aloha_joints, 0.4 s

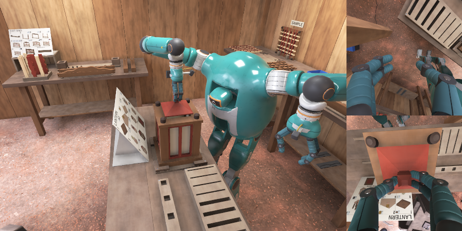R joints 114 60 -65 115 113 -98 24, 377 -99 308, 0 0 -100, 50 87 0, 21, tips 0 -19 145, 12 20 146, -12 20 146. L joints 128 113 -99 113 -71 98 -63, 352 441 291, -1 0 -100, 1 -100 0, 49, tips 0 34 145, 12 -33 146, -12 -32 146. Torso joints 456. Base. Camera 989 567 766, -56 -63 -53, -75 67 -1
[2.236, 1.965, -1.731, 1.980, -1.233, 1.703, -1.105, 0.39, 0.000, 0.034, 0.145, 0.012, -0.033, 0.146, -0.012, -0.032, 0.146, 1.990, 1.039, -1.141, 2.007, 1.974, -1.703, 0.413, 0.17, 0.000, -0.019, 0.145, 0.012, 0.020, 0.146, -0.012, 0.020, 0.146, 0.456, 0.000, 0.000, 0.000]

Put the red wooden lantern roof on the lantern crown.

[2.236, 1.965, -1.731, 1.980, -1.233, 1.703, -1.105, 0.39, 0.000, 0.034, 0.145, 0.012, -0.032, 0.146, -0.012, -0.033, 0.146, 1.968, 1.044, -1.144, 2.028, 1.954, -1.682, 0.417, 0.05, 0.000, 0.010, 0.130, 0.012, -0.005, 0.136, -0.012, -0.004, 0.136, 0.456, 0.000, 0.000, 0.000]
